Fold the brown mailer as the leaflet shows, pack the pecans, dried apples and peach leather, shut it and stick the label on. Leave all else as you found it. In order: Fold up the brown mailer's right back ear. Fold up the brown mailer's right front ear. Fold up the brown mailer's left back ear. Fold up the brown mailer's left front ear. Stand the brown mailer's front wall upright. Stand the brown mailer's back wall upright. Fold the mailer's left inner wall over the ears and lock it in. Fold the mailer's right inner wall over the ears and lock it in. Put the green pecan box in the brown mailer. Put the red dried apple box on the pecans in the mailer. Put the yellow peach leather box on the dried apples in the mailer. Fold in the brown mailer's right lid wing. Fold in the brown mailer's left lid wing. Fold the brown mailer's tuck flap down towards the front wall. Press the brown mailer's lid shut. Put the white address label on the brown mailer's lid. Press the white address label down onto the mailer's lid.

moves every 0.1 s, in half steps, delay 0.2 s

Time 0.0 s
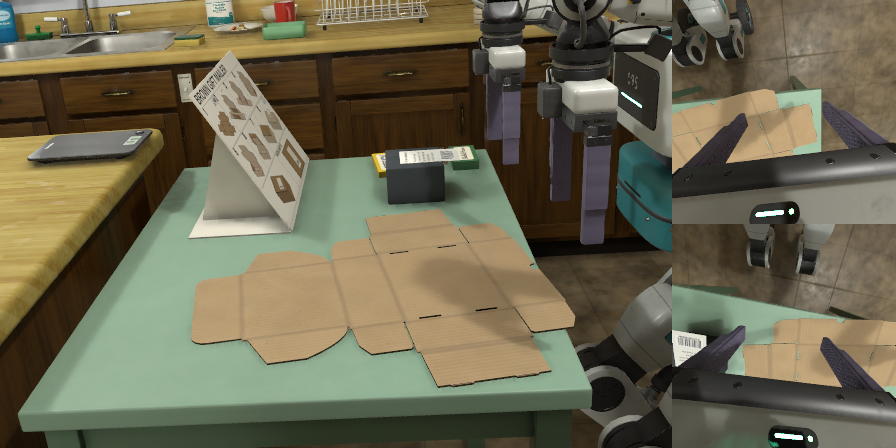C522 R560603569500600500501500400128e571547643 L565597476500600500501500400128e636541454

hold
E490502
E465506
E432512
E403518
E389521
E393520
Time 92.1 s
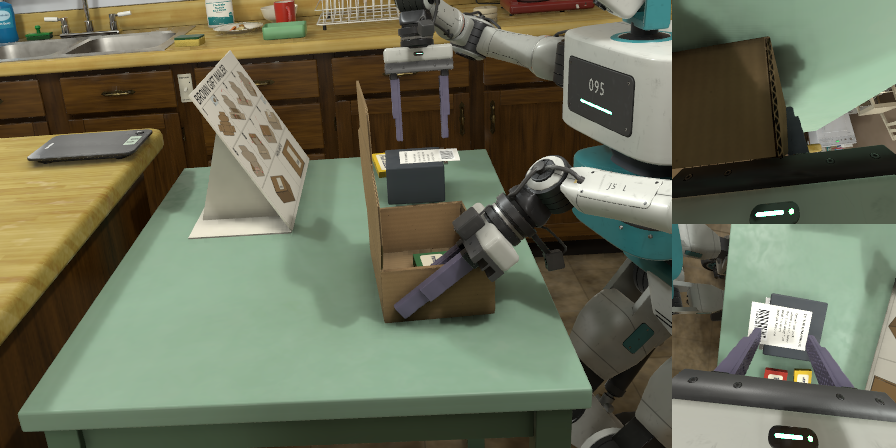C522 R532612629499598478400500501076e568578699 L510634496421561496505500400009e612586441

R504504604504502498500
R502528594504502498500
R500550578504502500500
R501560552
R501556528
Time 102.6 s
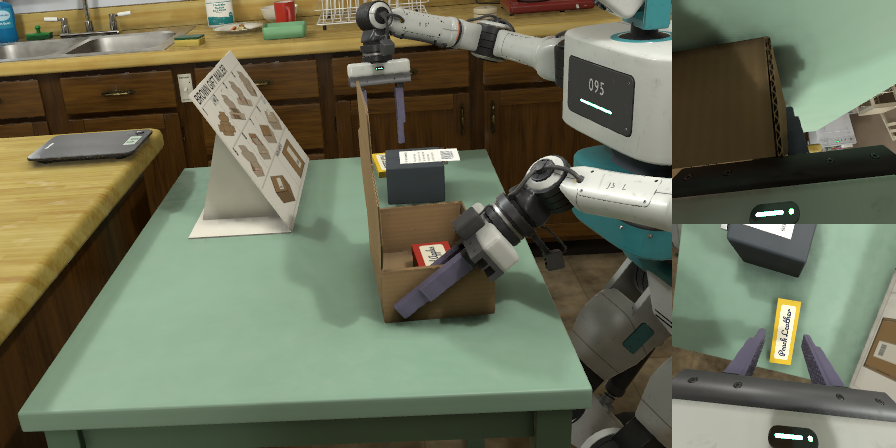C522 R514626666502598482400500491062e579582705 L510634496421561496505500400009e612585441

R498514500500500500497
R498528500
R500534502
R500534502500500500497
R498534502
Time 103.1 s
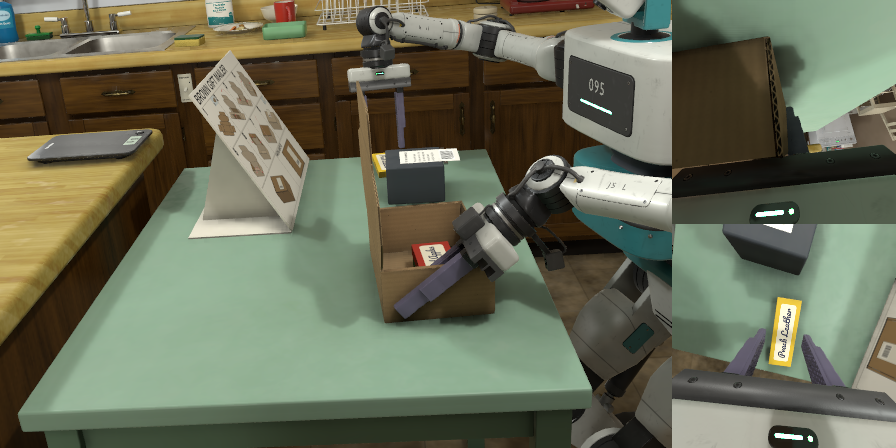C522 R514629666502598483400500491059e580582705 L510634496421561496505500400009e612585441

R498532502500502500497
R500518502
hold
R500500498
R498500498500498500497
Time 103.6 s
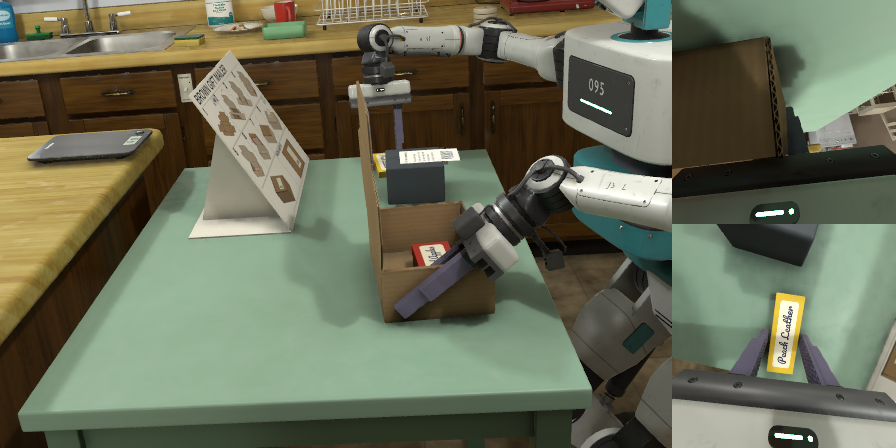C522 R514637667502598483400500492053e582583706 L510634496421561496505500400009e612585441

hold
R500500500500500500497
hold
R500500500500500500497
hold
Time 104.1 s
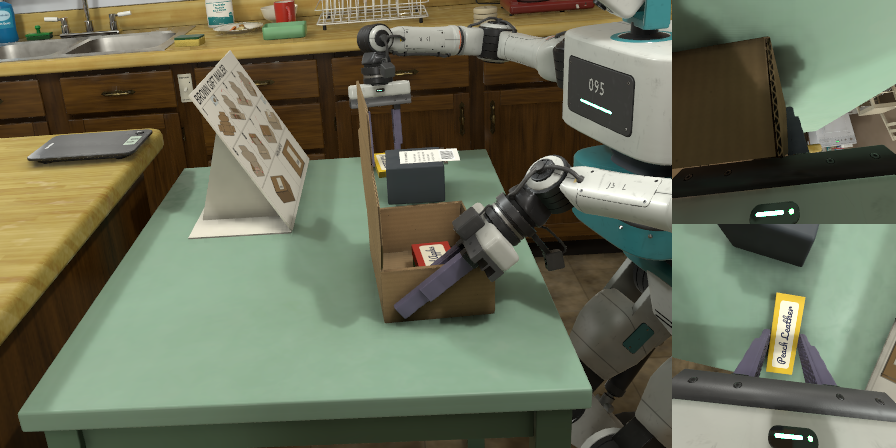C522 R514637666502598483400500492047e582583706 L510634496421561496505500400009e612585441

R500500500500500500497
hold
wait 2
R500470496
R500438494
R500414490
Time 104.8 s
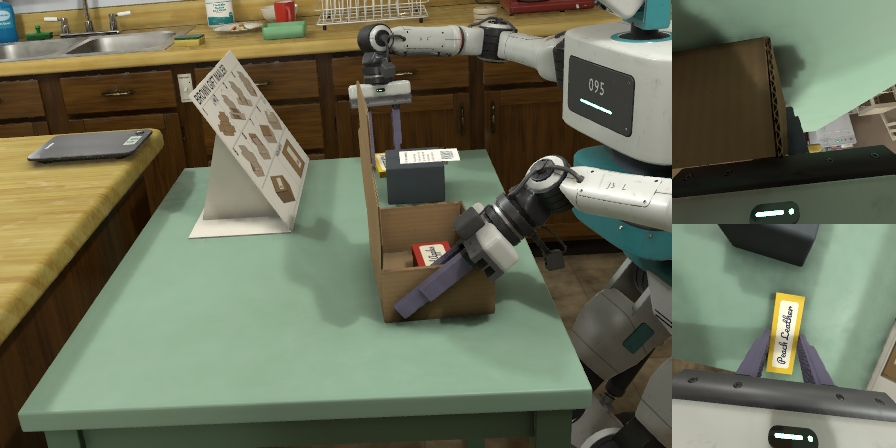C522 R514637667502598483400500492044e582583706 L510634496421561496505500400009e612585441

R502404482e472484487
R507416456e468482483
R511442428e460486479
R516472408e460494479
R520490398500502500500e464490479
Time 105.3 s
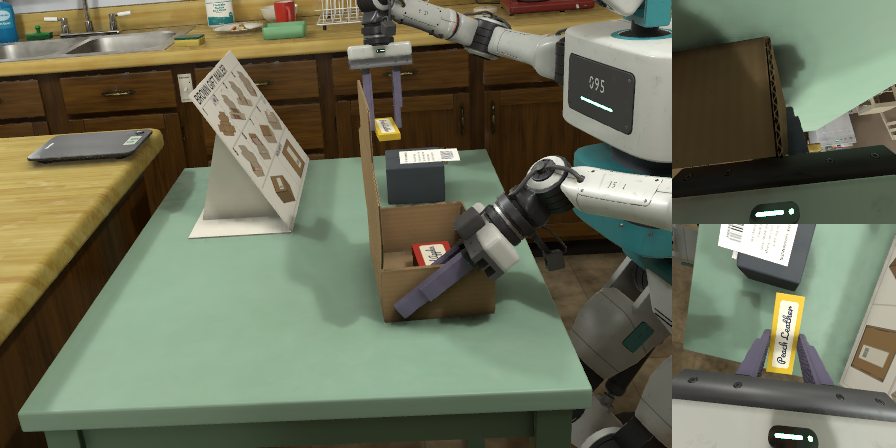C522 R515614659501598483400500492044e576580703 L510634496421561496505500400009e612585441

R520498394e459494475
R520500394e453496469
R520502394e451494465
R520500394e451488461
R520500394
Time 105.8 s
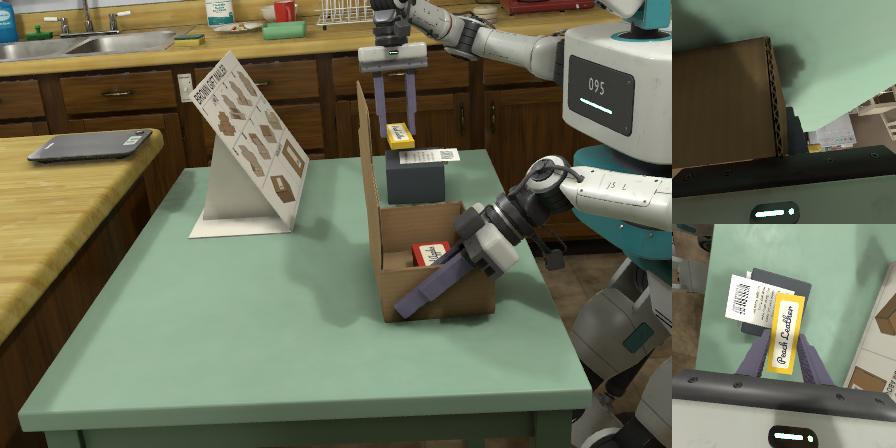C522 R521612631501599483400500493044e564578696 L510634496421561496505500400009e612585441

R520500396498502498500
R520500396
R520500394
R518500394
R514500394
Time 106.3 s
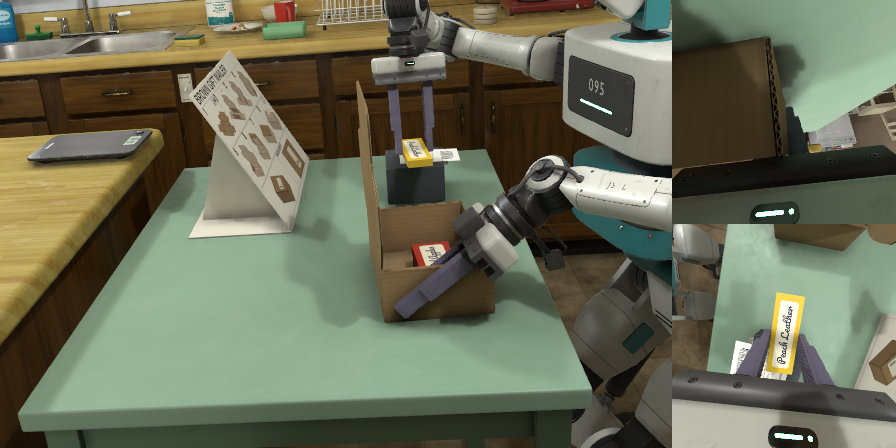C522 R526612602501599483400500494044e548574681 L510634496421561496505500400009e612585441

R508500394
R502500396500502502500e466480409
R496500394e474478409
R492500394
R488502394
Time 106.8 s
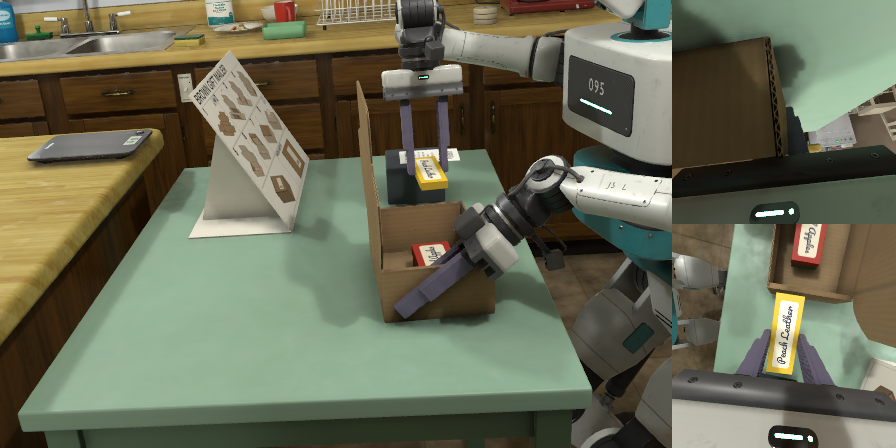C522 R529612573501599484400500494044e536570657 L510634496421561496505500400009e612585441

R486504394498502500500
R486506396
R490512398
R494532402
R498548410
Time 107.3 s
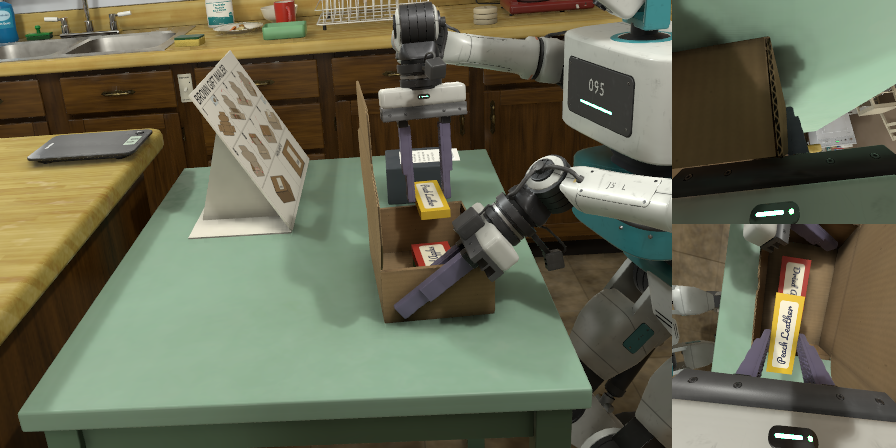C522 R526613543502599483400501495044e533567629 L510634496421561496505500400009e612585441

R498550426
R499542444
R499534470
R498524490498500502519
R498514500
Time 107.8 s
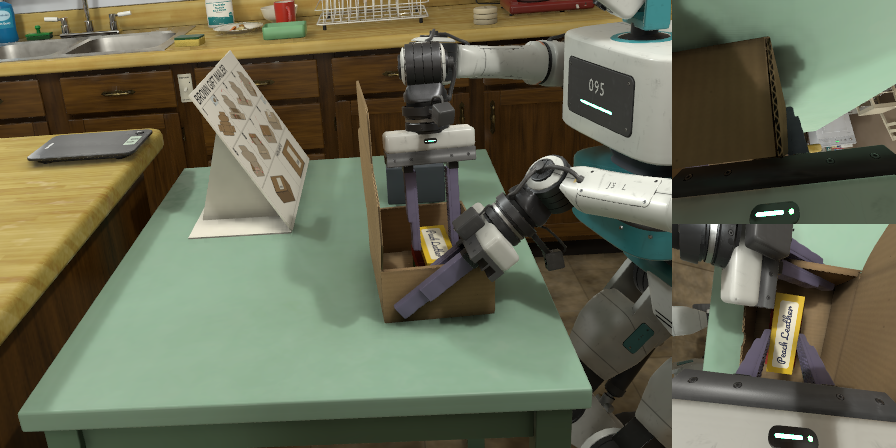C522 R526625523501599483400501495044e536571608 L510634496421561496505500400009e612585441

hold
hold
hold
hold
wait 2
R500498500
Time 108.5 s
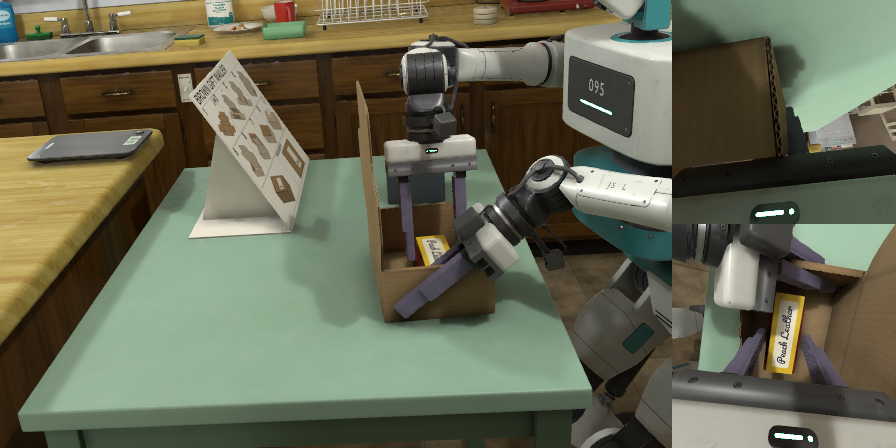C522 R526627523501598483400500495063e536573608 L510634496421561496505500400009e612585441

R500494500e500494500 Le502502500
R500488500e500488500 Le502498500
R500484500e500482500 Le502494500
R498480500e500478500 Le500492500
R498476500e500474500 L498508494e500488500
R500470500e500470500 Le500488502
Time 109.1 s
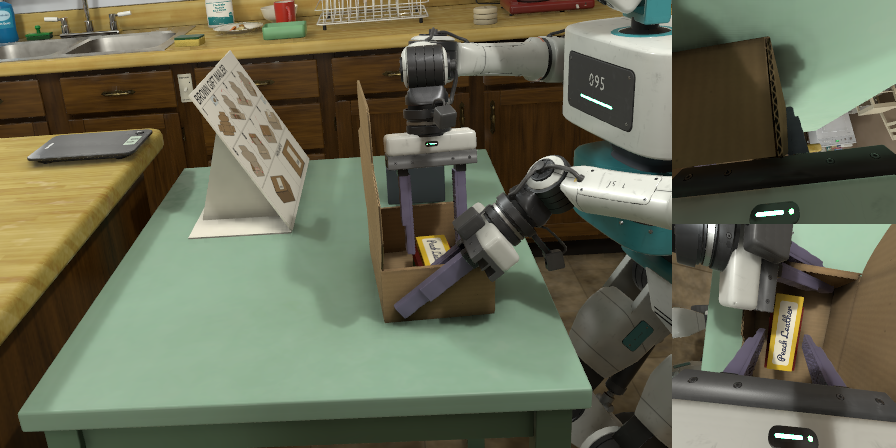C522 R526624523501598483400500495063e536570608 L510634496420560496505500400009e612584441

R500466500e500466500 Le500486502
R500464498e500464500 Le500484502
R498462498e500462500 Le498482502
R500460500e500460500 Le498484504
R500460500e500460500 Le498484504
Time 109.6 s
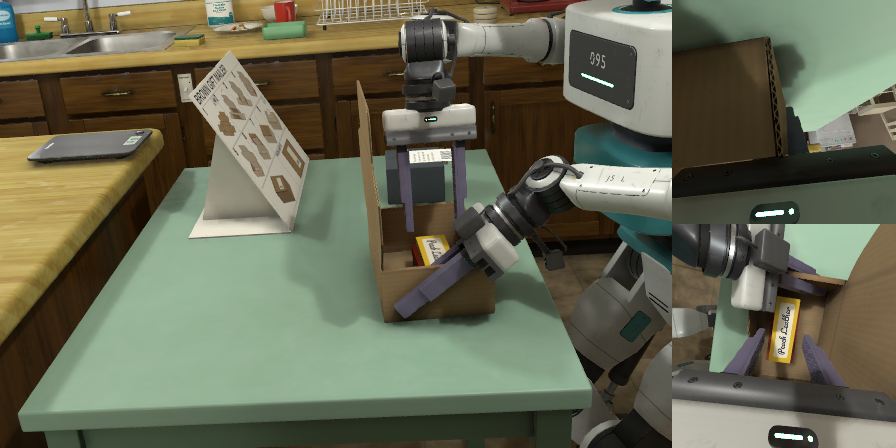C522 R526615523500598482400500495063e536562608 L510634496420560496505500400009e611579442

R498460500e500458500 Le498482504
R498460500e500460500 Le498482504
R500462500e500460500 Le498484504
R500464500e500462500 Le498486504
R498466498e500466500 Le498486506
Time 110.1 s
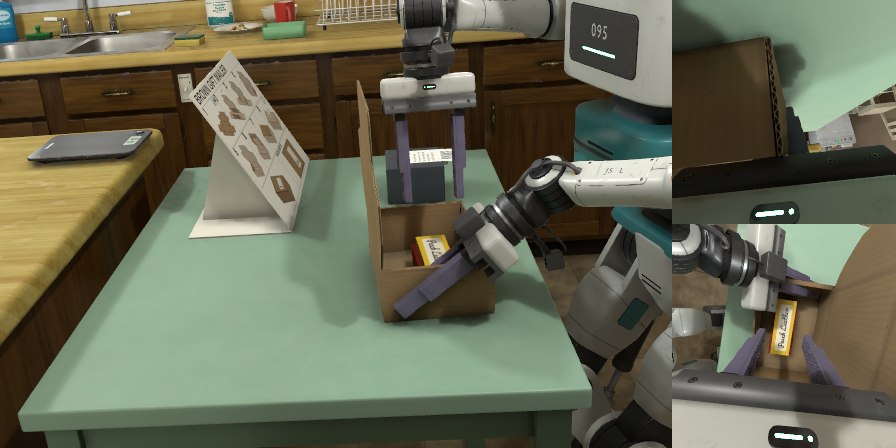C522 R526603523500598483400500495063e536550608 L510634496420560496505500400009e610572443

R498470498e498468500 Le498484506
R500476500e500472500 L500508494e498488506
R500482500e500478502 Le500494504
R498484500e500484500 L500506494
R500488500e500490500
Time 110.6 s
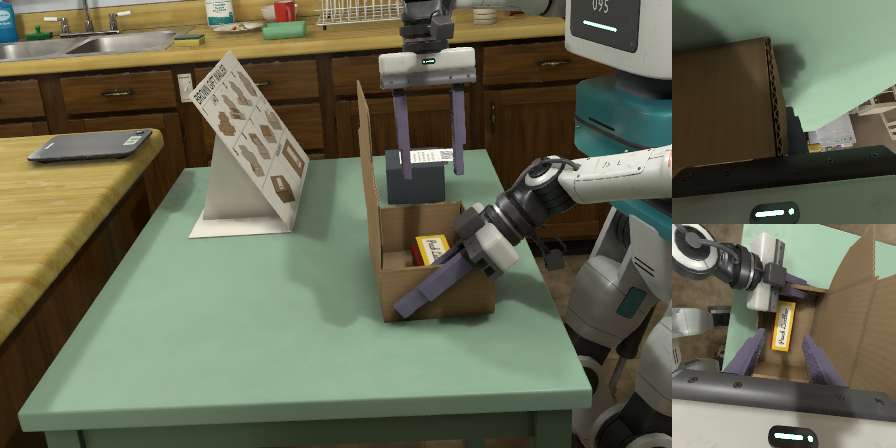C522 R526595523500598483400500495063e536541608 L510634496421561496505500400009e609567444

Re500496500
hold
hold
R493508528494508500507
R487516560488516502500
R482520584484522504500
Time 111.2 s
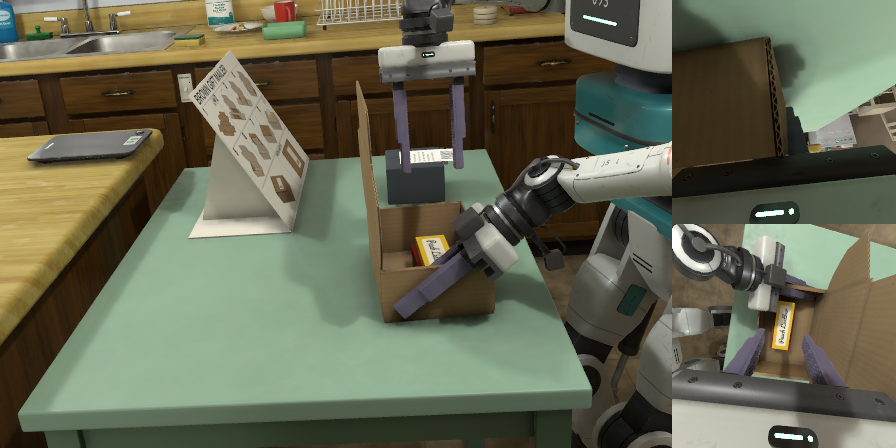C522 R526593523501598483400500495063e536538608 L510634496421561496505500400009e608566444

R484522592484524504500
R484522594484524504500
R482524594482524504500
R482524596482524504500
R482524596484524502500
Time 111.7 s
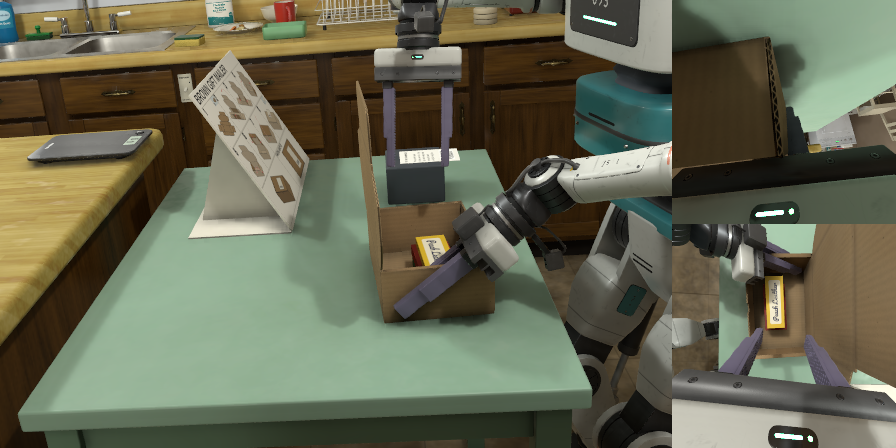C522 R522598544492595469401497516070e531545639 L510634495421561496505500400009e608566444

R472520591484526502500
R458516585482526504500
R435508567484524504500
R413500548486522504500
R401496536486522504500e519500528
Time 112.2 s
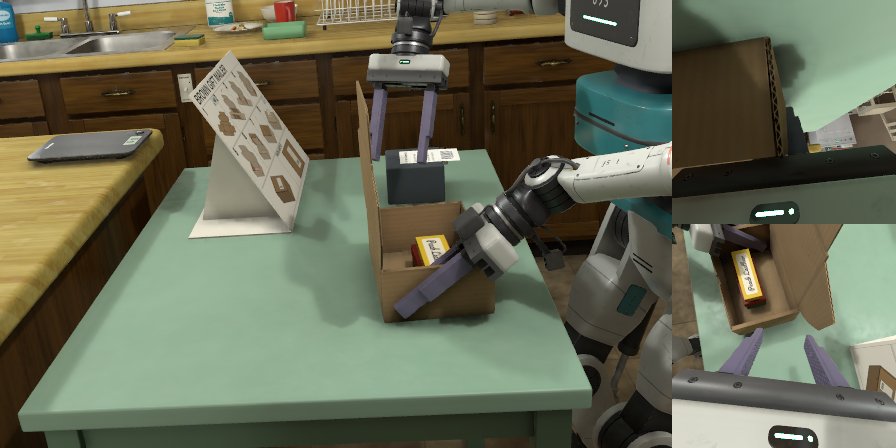C522 R515604570479587456408498540070e542553673 L510634495421561496505500400009e608566444

R403494526486520504500e508500510
R424494488490514504500
R457498455496508502500
R505498462
R542498489498500502500
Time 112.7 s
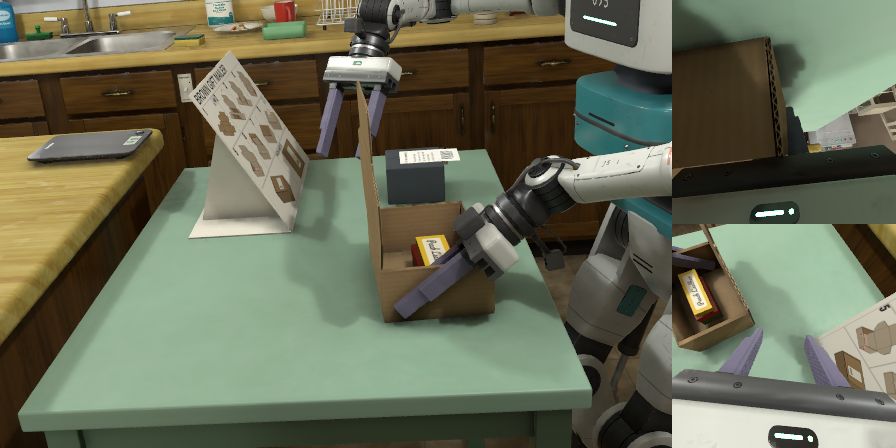C522 R491603577468580450417502556070e546555678 L510634495420560496505500400009e608566444

R548498493492486504500
R538500481488472506500
R531500471486466508500
R525500465484466508500
R521500458484466506500
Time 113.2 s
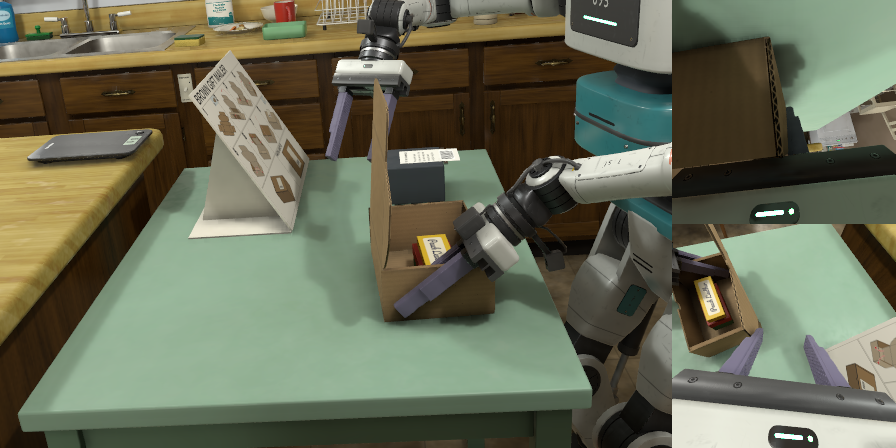C522 R497603571471577443412502548070e546556678 L510634496420560496505500400009e609566444

R517502454484466504500
R513500448482466502500 L498506496498500502500
R509500446482466502500
R503500446484466502500
R503502448484468502500
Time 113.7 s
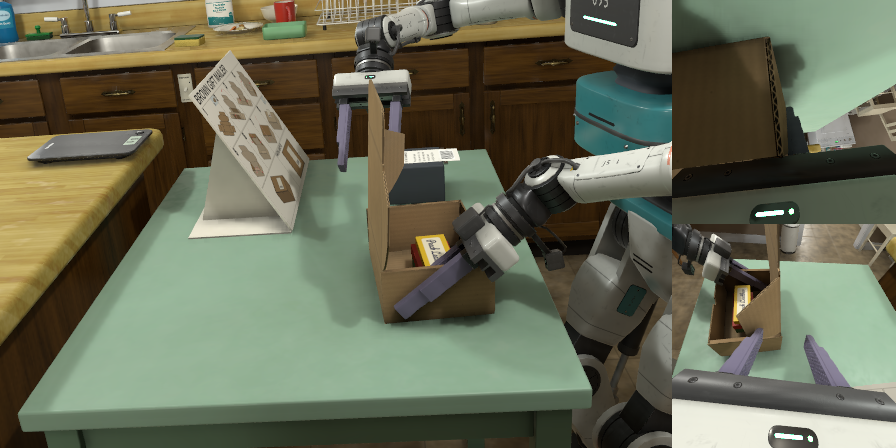C522 R503603560489566425401502517070e546563676 L510634495421561495506500400009e608566444

R507502456490482502500
R511502466
R503500470500500500500
R495500468500500500470 L500506498
R501498450500502502500
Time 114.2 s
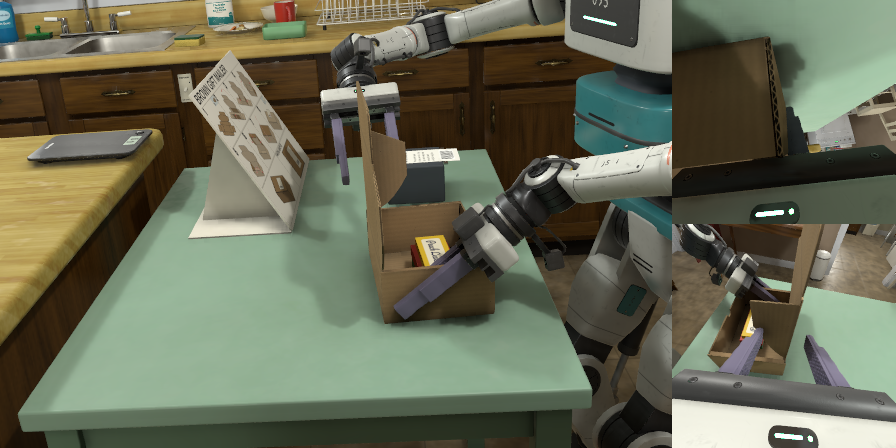C522 R505603548506557418400502494070e541569666 L510634495421561495506500400009e608566444

R509494432500502504460
R503494430500500502460
R491500446500502500460
R491502470500502500475
Re496490494
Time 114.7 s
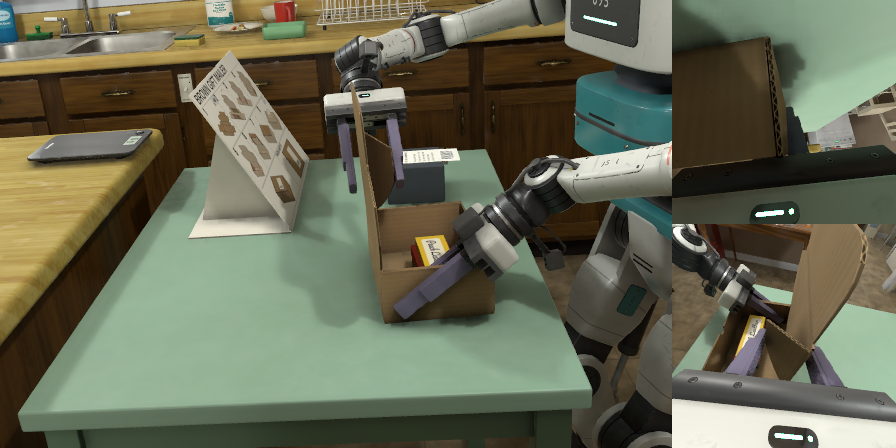C522 R506602533506557418400501494049e537569655 L510634495421561495506500400009e608566444

hold
R498500502500500502490
R498500502500500502490
R498500500500500500490
R500500500500500500492
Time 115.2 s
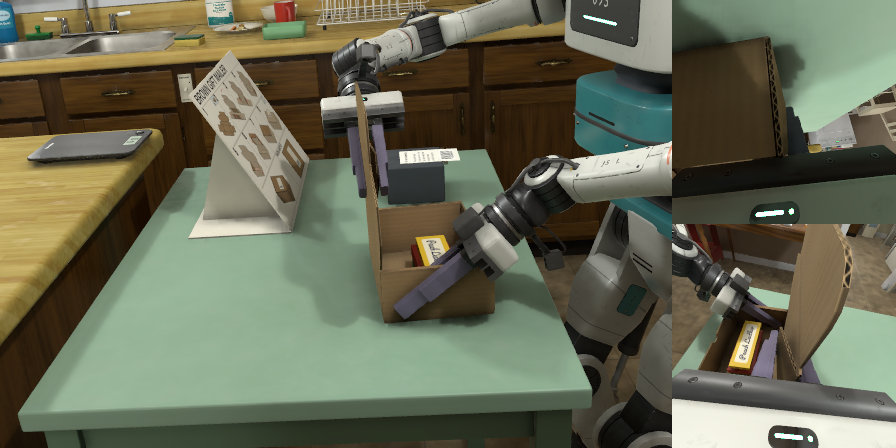C522 R505602529505557418400501494021e536568651 L510634495421561496505500400009e608566444

R502500500500500500494
R502500500500500500494
R500500500500500500494
hold
hold
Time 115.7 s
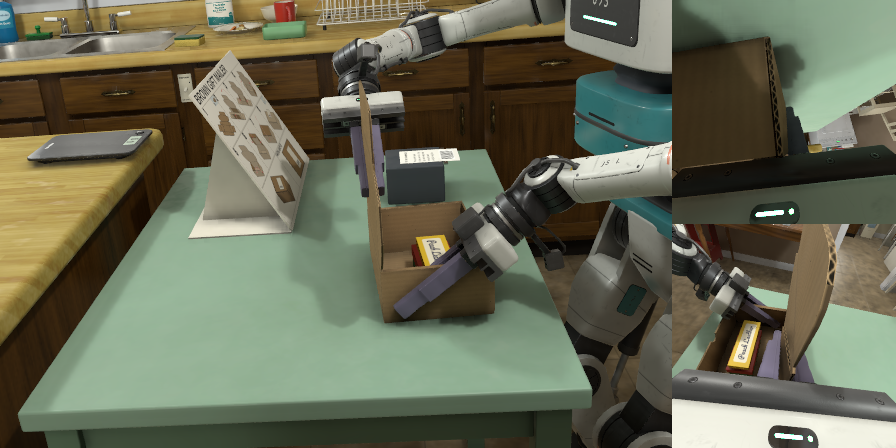C522 R504602529504557418400500495011e536568651 L510634496421561496505500400009e608566444

L500500500500500500500
hold
hold
hold
L500500498500500500515
hold
hold
hold
L500500500
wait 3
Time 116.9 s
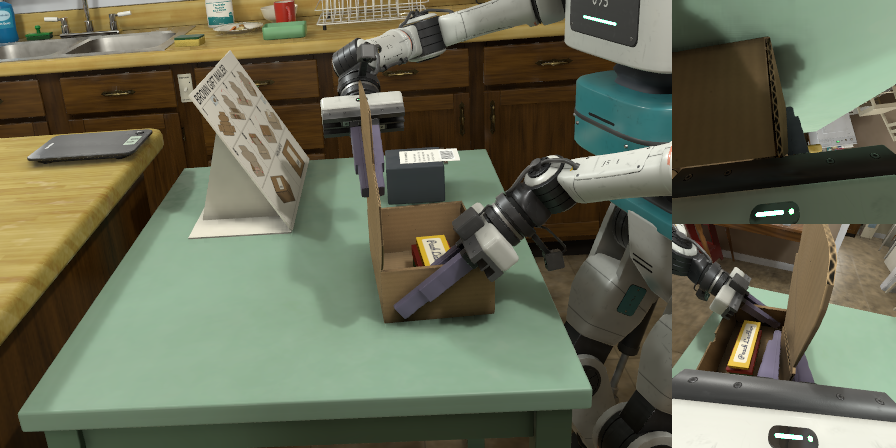C522 R504602529504557418400500495011e536568651 L510634496421561496505500400009e608566444

hold
hold
L500502498
L500502496498498504500
L502492494498498500500
L512472496500500488500
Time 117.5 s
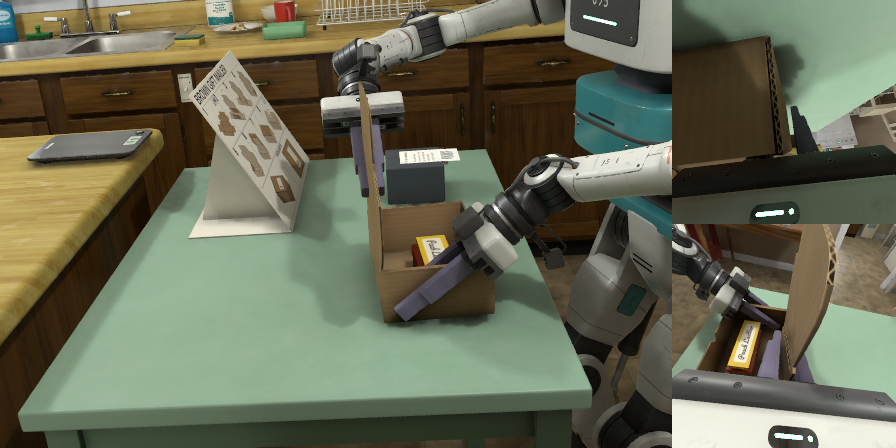C522 R504602529504557418400500495011e536568651 L510634495421561496505500400024e608565444

L518446498502500478500
L526432501503498470500
L526432495505500468500
L520440484511502470500
L513454472521504474476
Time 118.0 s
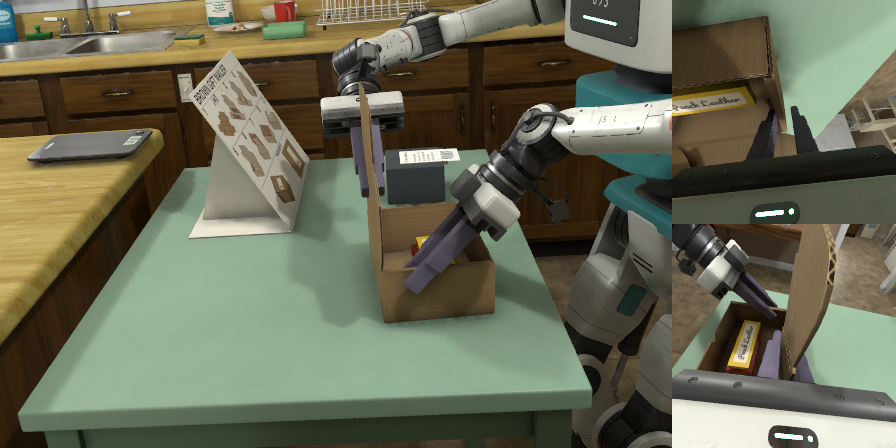C522 R504602529504557418400500495011e536568651 L515622495433574496506500400024e609557443

R500502502 L503464462526504481500
L499472460530504483500
L499474458532504485500
L497474458532504485500
L497476460530506485500
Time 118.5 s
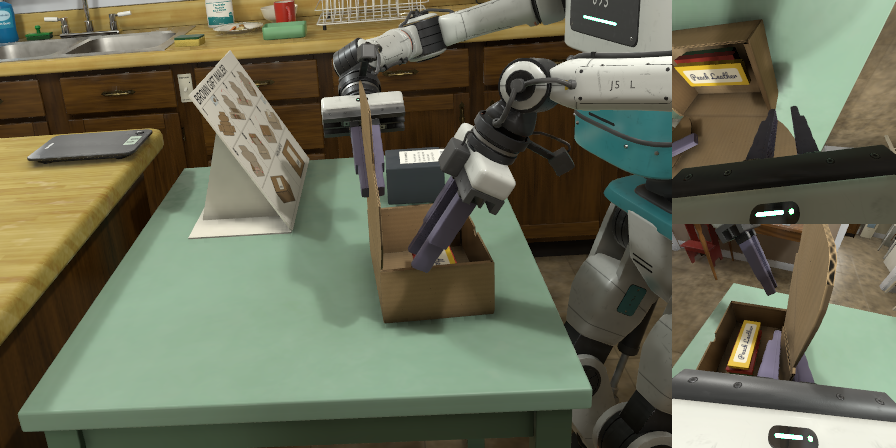C522 R504602529504557418400500495011e536568652 L517611486450585516504521402014e616549440

L489478464530506485500
L473478465532506487500e460498509
L457478473530506489500
L440482481528506491500
L432488487524506492500
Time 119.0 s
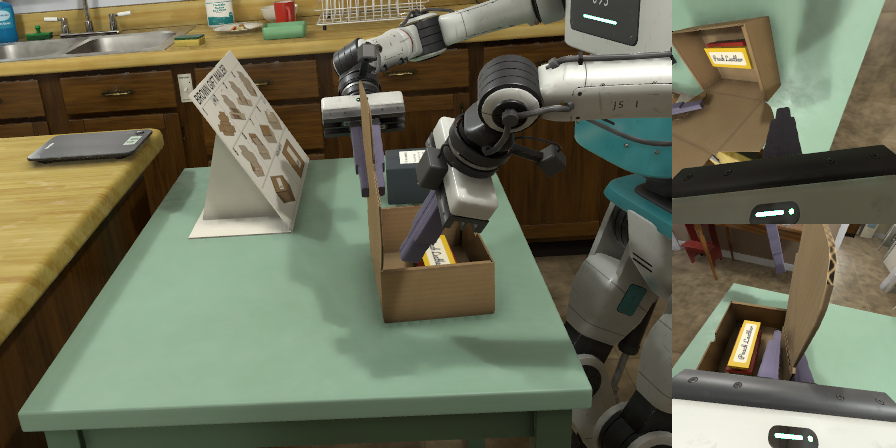C522 R505602529504557418400500495011e536568652 L512604475463582544504549413000e614549440

L446490511518504496500
L473494543510500498500
L505496544504498498500
L532500523
L546502511e551494473
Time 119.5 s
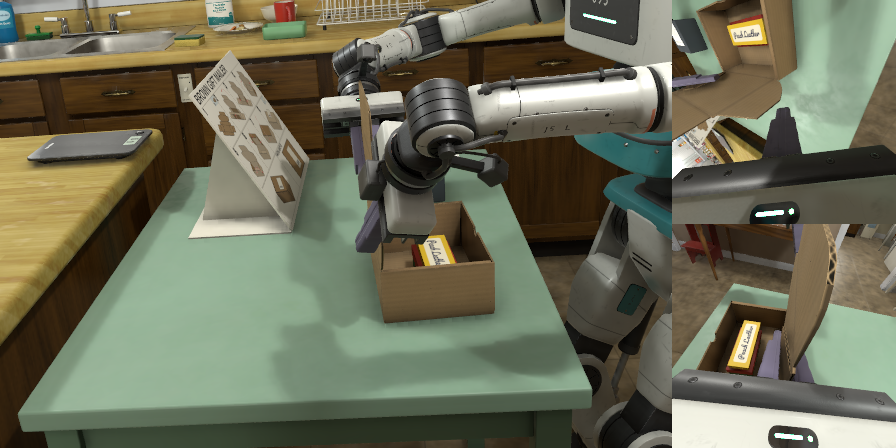C522 R504602529504557418400500495011e536567652 L501601480470574560503564423000e595551448

L550502515e553492475
L547500525
L539500535
L531502543
L521502546
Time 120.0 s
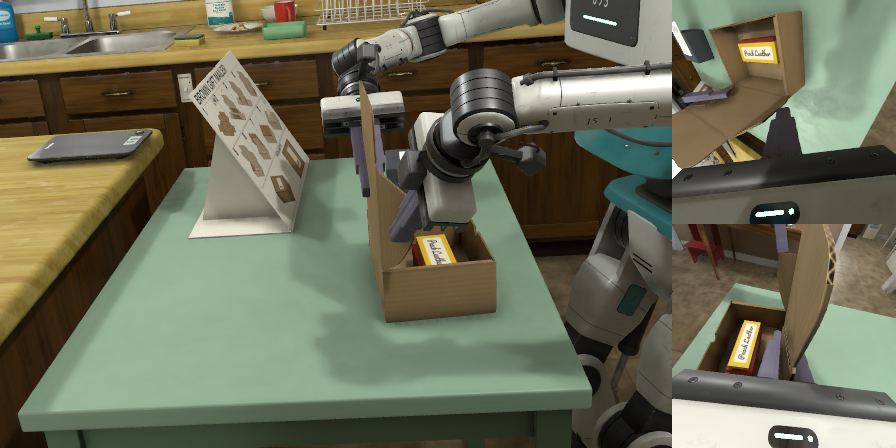C522 R505602530505557418400500493011e536568651 L512601485469574559504563423000e607550443

L521504548
L527508553
L527508541
hold
L502500504
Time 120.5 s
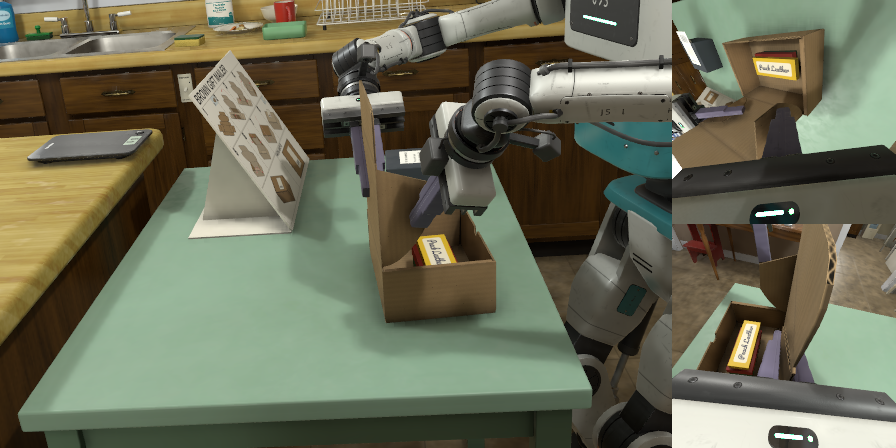C522 R505602530505557418400500494011e536568652 L520602498469574559504563423000e613550441

hold
hold
R500500498502502502500 L502502500
R506502500500502514500 L510508502
R514504504499502528500 L520516504
R520506504499502536500 L522520504
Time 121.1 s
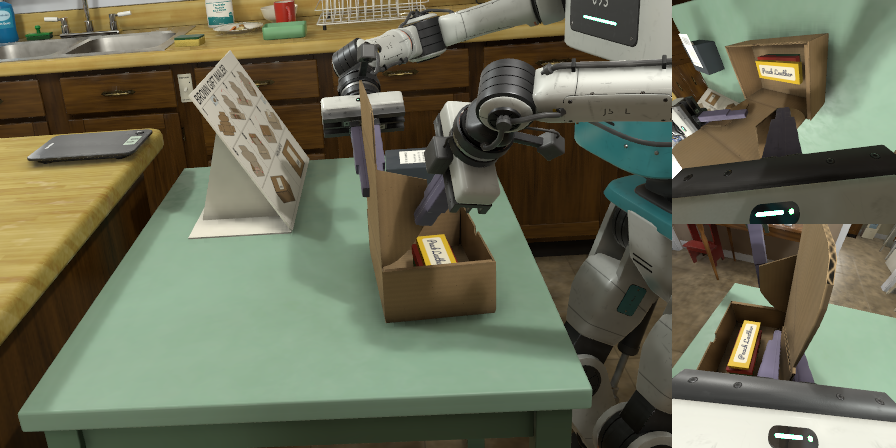C522 R505602529505557418400499494011e536568652 L520602499470574560504564423000e614550440

R520508502499500536500 L520522504
R520510502499498536500 L518524502
R520510500499498536500 L518526500
R520512500499498536500 L516526500
R520514500499498534500 L514522496498500500500
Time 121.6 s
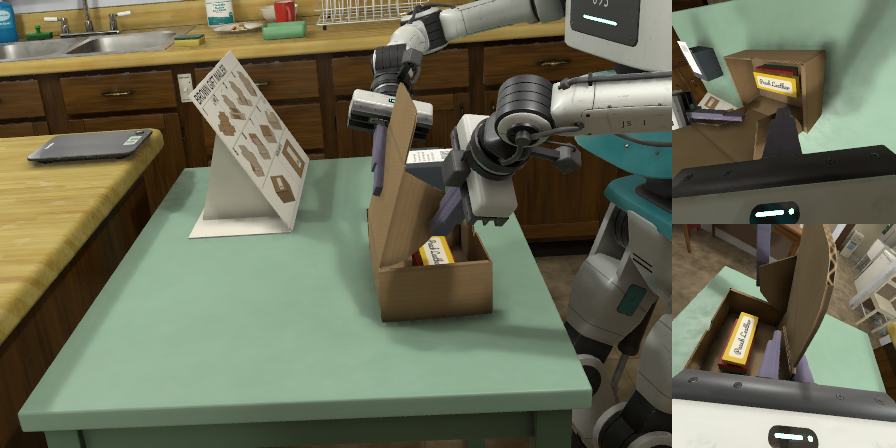C522 R509603530485554417405468496011e538566659 L526608500470574560504564423000e619552439

R520514500499498534500 L512502476488498504500
R518514500499498532500 L513478456476496506500
R516516500499498532500 L521448456470496503500
R514518500497498534500 L533428471470498499500
R514516498497498532500e538566501 L536422489474500497500e514468498
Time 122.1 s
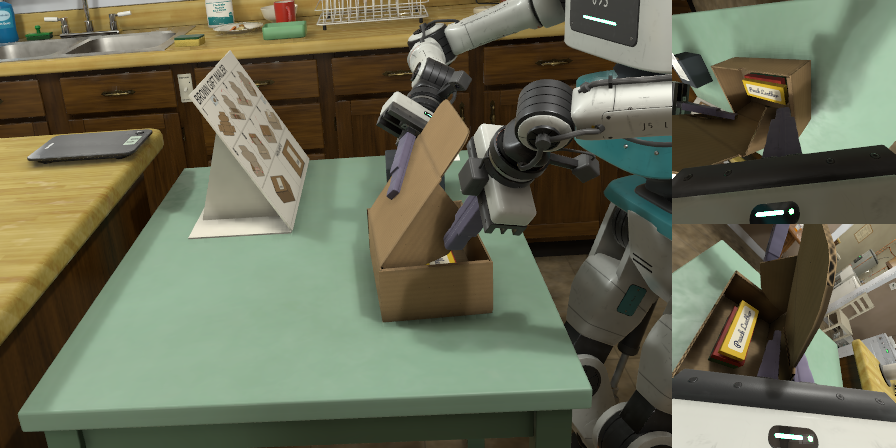C522 R514606530469545416421439496011e542576662 L530610495467579552504556417000e624551438

R514512496497498528500e560594495 L538422503478500496500
R506510500498500518500e562588493 L534426523480502496500
R498506504500502508500e536546497 L527432545478502496500
Re512514498 L513458568478502496500
L494492590482500496500
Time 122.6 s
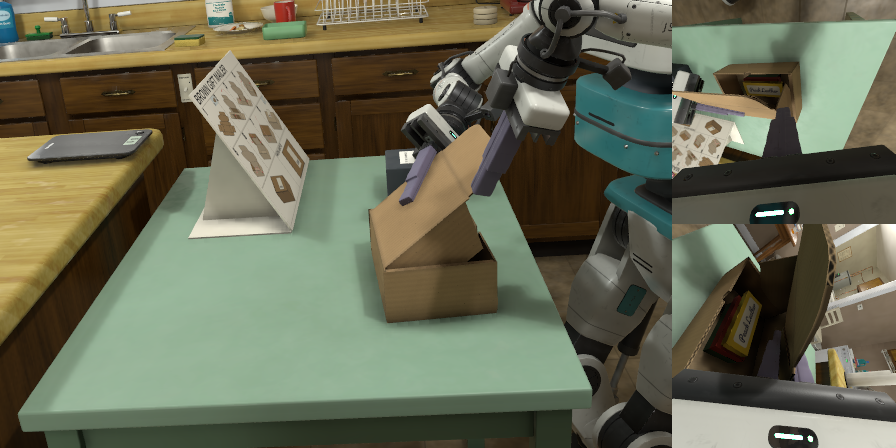C522 R518610530459535415440420496011e554596661 L540589493468589532505535406000e627543438

R498502500500500502500 L484512596486500498500
L482516590488500500500
L499520564492500500500
L521528528
L530536505496500500500e506504496
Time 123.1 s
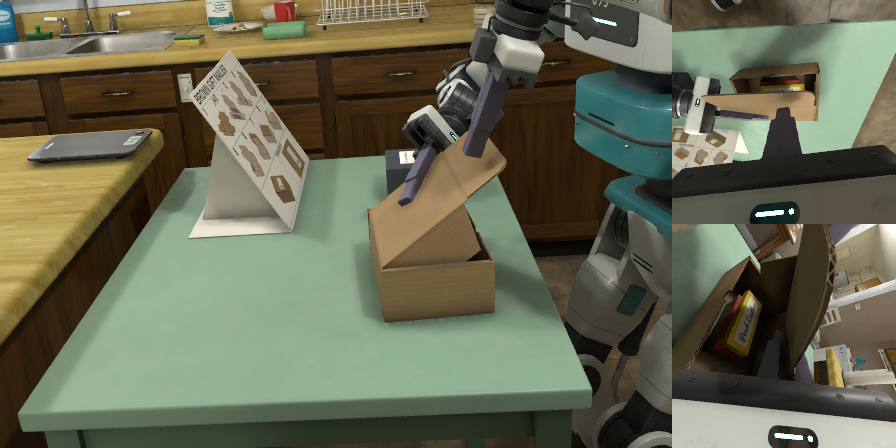C522 R518610531458534416441420497011e556598661 L539586516470594516506518402000e603535446

L524544500492500500500e498504500
L522552502488500498500e486506506
L524560501488500496500e482510508
L522562500488502496500
L512560500488502496500
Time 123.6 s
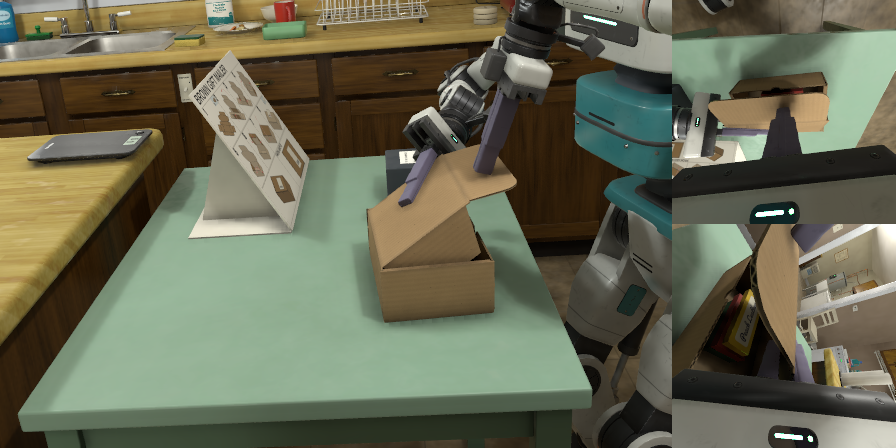C522 R518610531458533415443418497011e556598661 L544595519469595508506511401000e599535447

L494550500488500496500
L476540497492500496500
L462526495
L458514495
R510500496498498506500e530534493 L468510497
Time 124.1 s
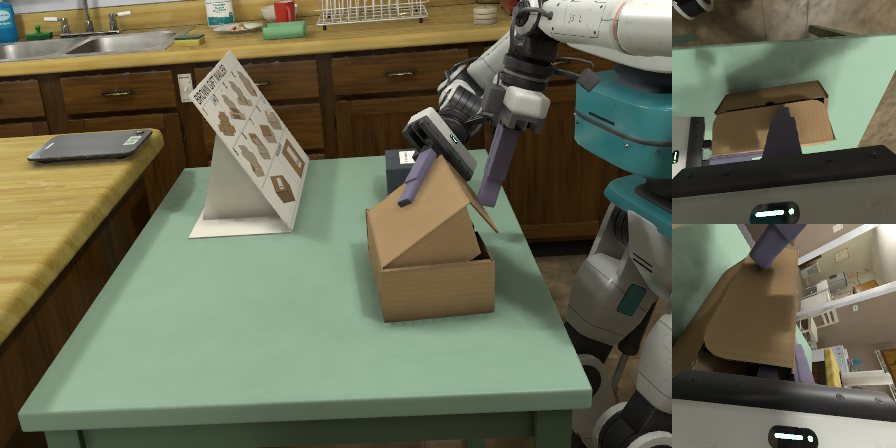C522 R517610531458533416442419497012e556598661 L544607520471596498505500400000e592538451

R516508494498496518500e584584478 L486516500
R520512496497496526500e619602466 L500524500
R518516498497496530500e625584463 L508528498
R514518500499498526500e603556470 L510526498
R508514502500498516500e554526487 L506514500
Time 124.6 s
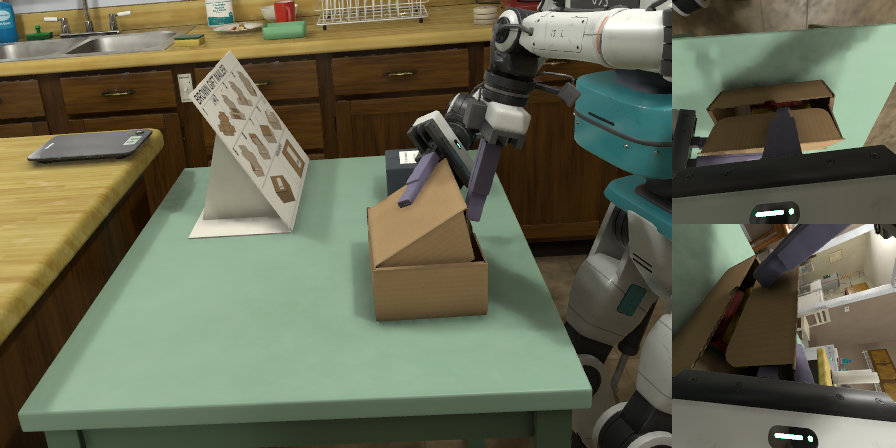C522 R518611531454528416451413498011e571612656 L539612519472596498505500400000e590541453

Re516506498 L500504500
hold
hold
hold
R504500496500502506500e538516477 L500512492500504494500
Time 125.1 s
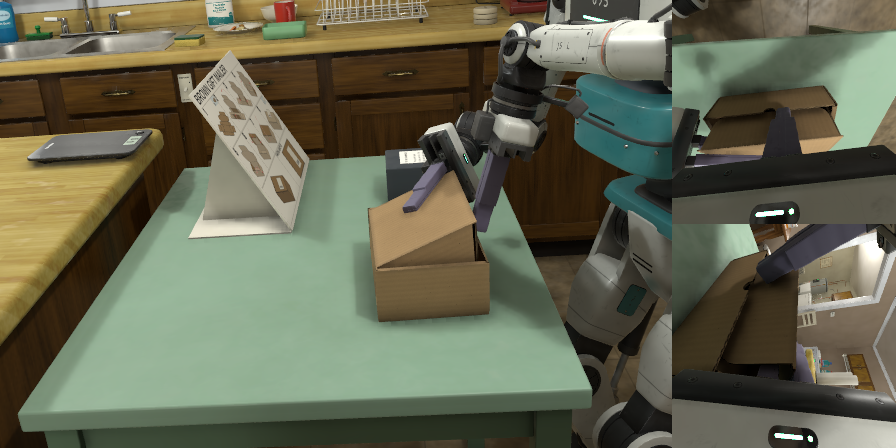C522 R519613531451522416462408498011e585620652 L542616519472596498505500400000e590543452

R502504498500508510500e575530452 L504524488500508486500
R500506500e561520465 L502526490500506490500
R502504502500502502510e524506488 L500522496
R502502502e506502500 L498526498
Re504502502 L498532496
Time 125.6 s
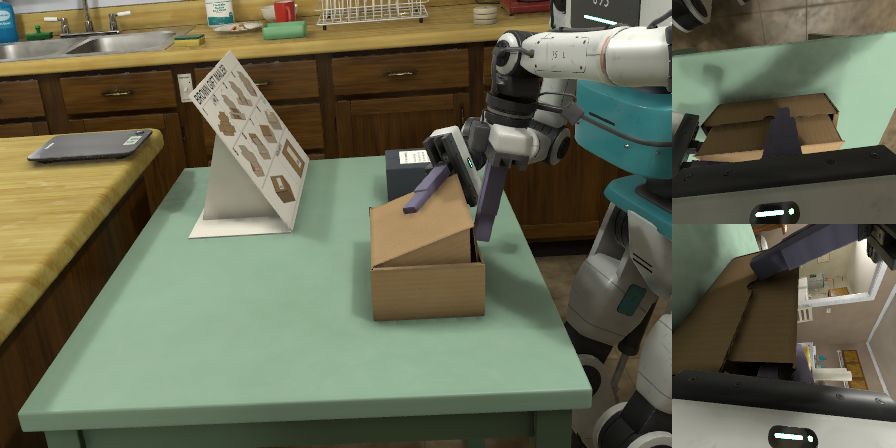C522 R518614531447520418466406500011e595624645 L542619518478597500501500400000e590544452

R504502502 L498534496
R506500506e516504500
R510498518e530504505
R515494528e536504513
R519494532e532500523
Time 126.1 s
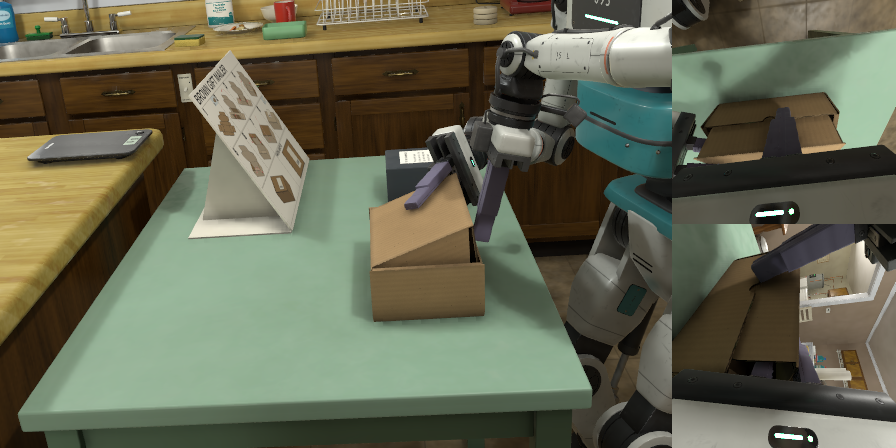C522 R520614532447519418466406500022e597624645 L542620518475597499501500400000e591544451

R519494536500498500500e521496536
R521494544496490500500e496480574
R525494553494484500500e470460611
R527492559492478500497e451438633
R529490559490476500500e439414637
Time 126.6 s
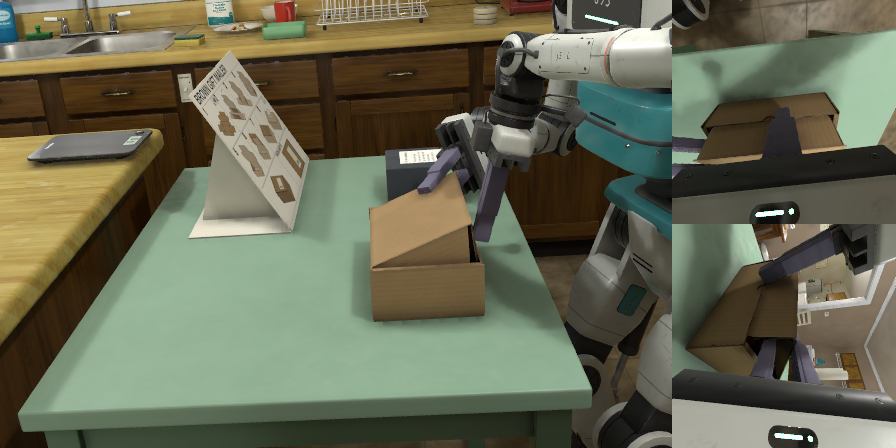C522 R526611543451518415466406500022e603623655 L542620518475597500501500400000e591544451

R527490557492478500500
R523492550494480500500
R509498534
hold
hold
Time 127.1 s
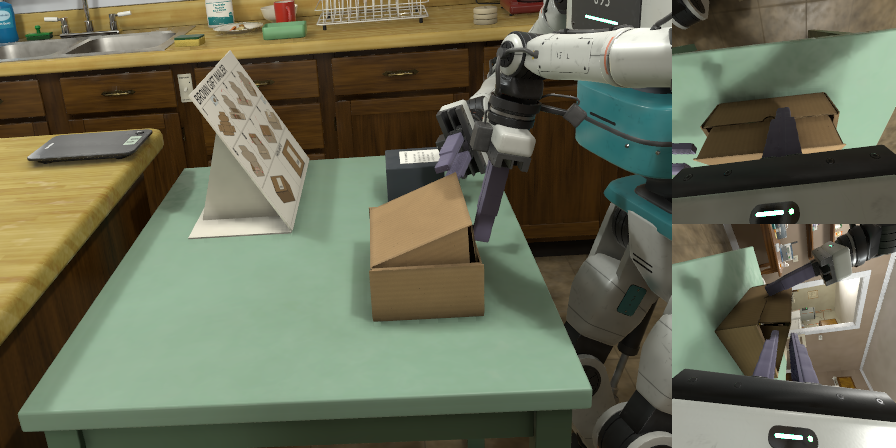C522 R534608558468512406467406500019e586598688 L542620518475597499501500400000e591544451

R496502496500498500503
hold
hold
hold
R496502500
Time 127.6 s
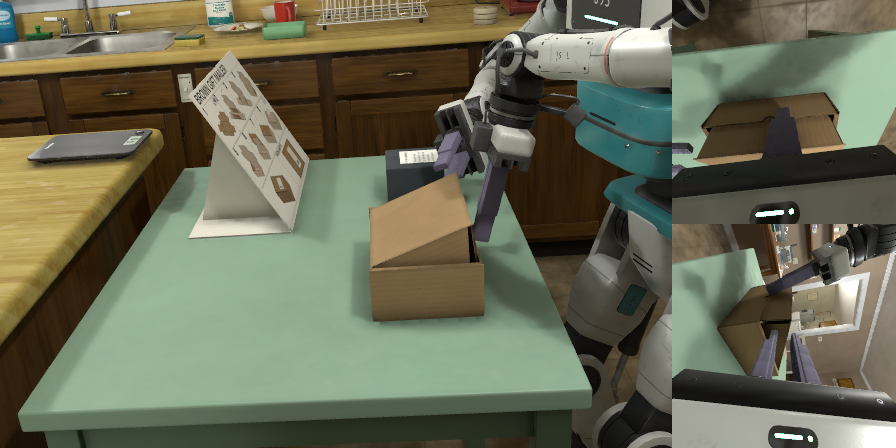C522 R534608559469511406467406500022e583592691 L542620518475597499501500400000e591544451

hold
R496494498
R494474496500500498503
R490458488
R485454476500502498500
R473462459500504496500
